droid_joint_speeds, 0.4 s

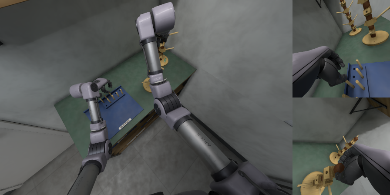R joints 65 -16 68 -25 -98 19, 699 -172 378, 1 0 -100, 95 -32 1, 25, tips 15 26 124, 22 66 125, 5 65 125, -12 43 56, -28 41 50. L joints 32 -2 89 22 -81 -22, 644 174 142, 9 -15 -98, -87 47 -15, 22, tips 15 -28 124, 22 -65 125, 5 -65 125, -11 -40 66, -27 -38 60. Torso joints 510. Base. Camera 222 -13 753, 43 -9 -90, -21 -98 0

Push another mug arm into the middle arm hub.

[0.00, 0.00, 0.00, 0.00, 0.00, 0.00, 0.90, 0.000, 0.000, 0.000, 0.000, 0.000, 0.000, 0.000, 0.000, 0.000, 0.000, 0.000, 0.000, 0.000, 0.000, 0.000, 0.06, 0.02, -0.02, -0.13, -0.13, -0.06, 0.76, 0.000, 0.000, 0.000, 0.000, 0.000, 0.000, 0.000, 0.000, 0.000, 0.000, 0.000, 0.000, 0.000, 0.000, 0.000, 0.000, 0.000, 0.000, 0.000]
